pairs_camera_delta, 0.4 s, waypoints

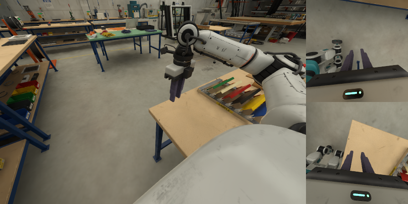R 107 -25 495, 0 73 68, 75 -45 48, 31. L -470 245 207, 0 73 68, -74 -46 50, 29. Base. Head -34 43. Camera 488, 0 -73 -68

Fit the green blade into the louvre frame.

R: position x=+1 y=+0 z=-1 rotation rx=+0.1 ry=-0.1 rz=+0.1 | L: position x=+1 y=+0 z=-1 rotation rx=+0.1 ry=-0.1 rz=+0.1 | base forward=-103 left=+3 turn_left=-2.4 | head pan=+0.1 tilt=+0.0
